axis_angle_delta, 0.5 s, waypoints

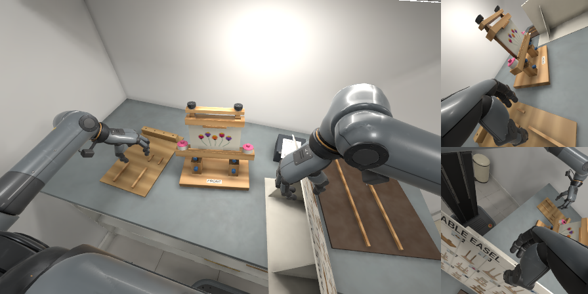R 384 -104 282, 7 -43 -90, -16 89 -43, 36, tips 17 20 124, 26 73 125, 6 73 125, -15 74 121. L 448 450 139, 0 0 -100, -77 64 0, 57, tips 17 -10 124, 27 -83 125, 6 -83 125, -13 -40 66. Base. Head 17 49. Camera 125 23 684, 63 19 -75, 29 -96 0

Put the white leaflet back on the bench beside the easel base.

right position: 0.2 -1.4 -2.6; rotation: -0.21 0.69 -0.69 0.7; gripper: 3.6; thumb: 0.0 0.0 0.0; index: 0.0 0.0 0.0; middle: 0.0 0.0 0.0; ring: 0.0 0.0 0.0
left gripper: 5.6; thumb: 0.0 0.0 0.0; index: 0.0 0.1 0.0; middle: 0.0 0.0 0.0; ring: 0.0 0.0 -0.1
